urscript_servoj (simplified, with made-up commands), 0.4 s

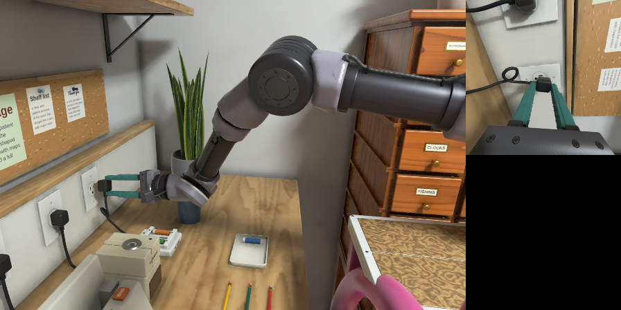R joints -80 75 -19 74 5 -66 145, 488 772 146, 9 99 -10, 21 8 97, 31. Camera -270 333 508, 94 14 -32, 15 -99 1
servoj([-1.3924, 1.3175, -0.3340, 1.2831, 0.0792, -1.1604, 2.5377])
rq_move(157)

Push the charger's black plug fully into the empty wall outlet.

servoj([-1.3574, 1.4016, -0.3756, 1.1753, 0.0501, -1.3268, 2.4796])
rq_move(186)
